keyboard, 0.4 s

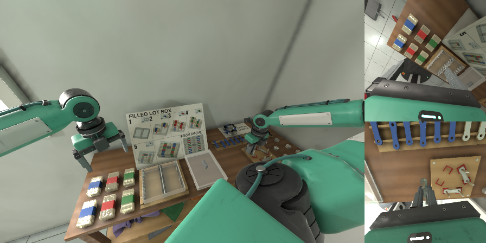R 370 514 449, 0 100 0, 92 0 40, 12. L -260 353 277, 0 100 0, 73 0 69, 110. Base. Camera 588, 0 58 82, 100 0 0

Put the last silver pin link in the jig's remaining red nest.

R> d42 f19 w25 e28 x12
